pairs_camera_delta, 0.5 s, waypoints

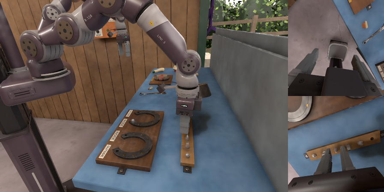R 141 107 532, 6 91 41, 36 -40 84, 26. L -133 -284 1042, 8 91 41, 52 31 -79, 94. Base. Camera 390, -8 -91 -40

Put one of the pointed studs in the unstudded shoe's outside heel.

R: position x=+10 y=+6 z=-2 rotation rx=-0.4 ry=-6.9 rz=-4.1 | L: position x=-1 y=+0 z=+1 | base forward=+1 left=+0 turn_left=+0.1
